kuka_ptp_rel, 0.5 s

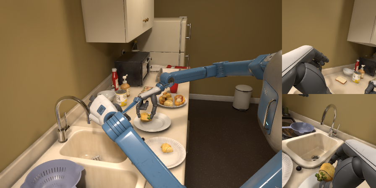R joints 51 62 -59 106 73 -39 27, 757 -250 98, 4 41 -91, 94 29 17, 33, tips 21 29 177, 21 104 178, 9 62 104, -14 58 93, -30 56 84. L joints 42 28 -20 96 81 -53 16, 833 76 310, 3 -84 -55, -87 24 -42, 136, tips 21 15 175, 30 -148 177, 6 -149 178, -18 -150 173, -40 -147 146. Torso joints 460. Camera 506 887 759, 21 -89 -40, -97 -22 -3

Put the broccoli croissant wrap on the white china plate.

R: PTP_REL {A1 -0.31, A2 0.13, A3 0.19, A4 -2.16, A5 2.76, A6 0.70, A7 -3.63}
R: GRIP(30.4)
L: PTP_REL {A1 -0.02, A2 0.02, A3 0.02, A4 0.06, A5 -0.01, A6 0.00, A7 0.03}
